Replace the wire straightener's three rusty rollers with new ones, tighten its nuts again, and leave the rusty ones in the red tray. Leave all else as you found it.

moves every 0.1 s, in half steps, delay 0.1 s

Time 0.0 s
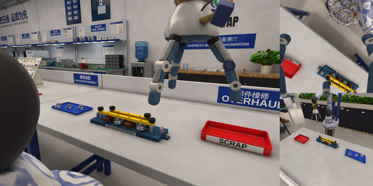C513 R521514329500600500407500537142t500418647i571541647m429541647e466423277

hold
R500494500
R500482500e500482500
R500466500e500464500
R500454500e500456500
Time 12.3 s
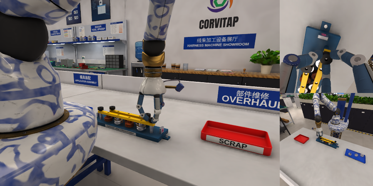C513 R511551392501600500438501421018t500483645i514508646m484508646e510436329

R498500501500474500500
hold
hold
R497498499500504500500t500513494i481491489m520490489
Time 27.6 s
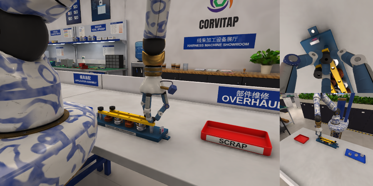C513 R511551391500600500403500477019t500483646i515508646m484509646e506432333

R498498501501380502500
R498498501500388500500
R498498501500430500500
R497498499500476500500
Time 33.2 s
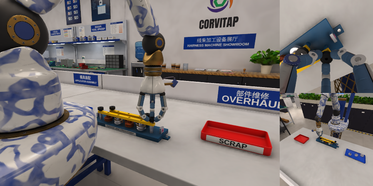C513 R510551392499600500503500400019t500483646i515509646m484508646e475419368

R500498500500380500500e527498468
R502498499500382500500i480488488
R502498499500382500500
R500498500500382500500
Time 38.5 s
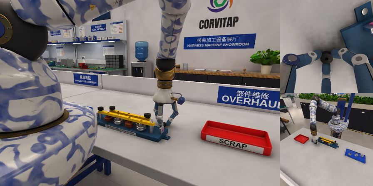C513 R524565414500600500400500493023t500481646i518509647m483509647e516450352

R500498500t500494500i505503500m495503500
R500484500m495503500
R500470500500508500500
R499458498500538500500
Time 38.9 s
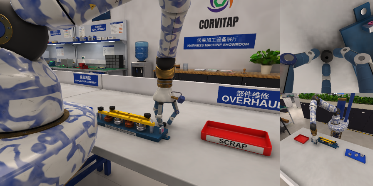C513 R524563414500600501400500493033t500475646i522512647m479512647e515450352

R496450500500570500500
R488448503500592500500e469454503
R481452503500602500500
R472458504499606503500
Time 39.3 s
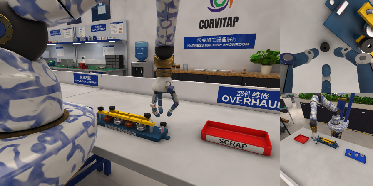C513 R522553415501600501412500547035t500475646i523512647m478513647e510441351

R464462506501608502500
R455468507500608500500
R446474508498608501500
R435480510499608503500
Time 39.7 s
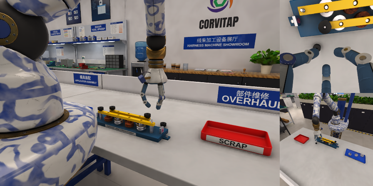C513 R513545416501600500472500596035t500475646i523512647m478513647e499430356

R431486511500608500500e442466528
R428492510500608500500e442472528
R427496511501608502500e442476528
R427498511501608502500e440478529
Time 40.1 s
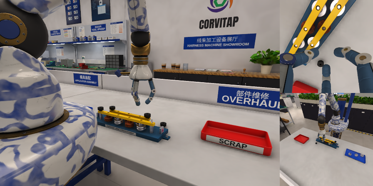C513 R498543418500600500551499586035t500475646i523512647m478513647e486422362

R427498511500608500500e440482529
R427498511500608500500
R427500511500608500500
R427500511501608502500
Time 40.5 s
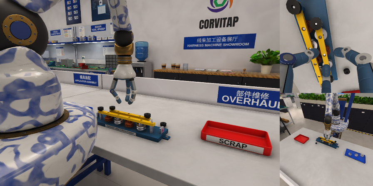C513 R482543420500600500598500522035t500475646i523512647m478513647e473418368

R428502510501608502500
R433502510500610500500
R435504510500608500500
R444504509500608500500
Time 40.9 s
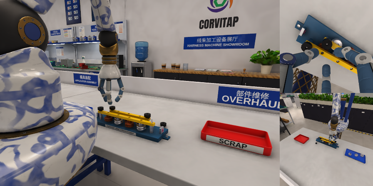C513 R467543422500600500583500444035t500475646i523512647m478513647e459416373

R455506507501610502500e460502511
R467508504501608502500e464504514
R478510502500600500500e451506517
R487506501500562500500e463504512
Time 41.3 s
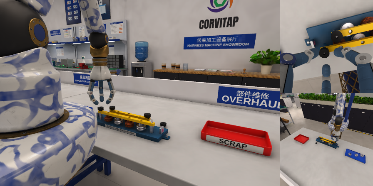C513 R458545423499600500517500401035t500475646i523512647m478513647e449417376

R496502500500522500500
hold
R503500501500500500500
R500502500
